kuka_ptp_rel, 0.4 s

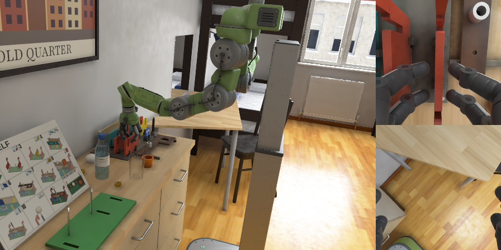R joints 91 -4 77 41 61 -119 91, 161 -723 251, 34 -28 -90, -71 -71 -5, 126, tips 18 -74 147, 18 74 147, -18 74 147, -18 -74 147. L joints -15 6 46 46 50 -116 55, 546 18 87, 0 -21 -98, -100 0 0, 20, tips 18 18 147, 18 -18 147, -18 -18 147, -18 18 147. Torso joints 789. Base. Camera -102 1400 686, 24 -92 -32, -96 -28 9

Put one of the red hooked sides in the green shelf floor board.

L: GRIP(9.1)
L: SET_thumb({thumb_x 0.0, thumb_y -6.2, thumb_z 0.6})
L: SET_index({index_x 0.0, index_y 5.5, index_z 0.3})
L: SET_middle({middle_x 0.0, middle_y 5.5, middle_z 0.2})
L: SET_ring({ring_x 0.0, ring_y -4.5, ring_z 0.6})
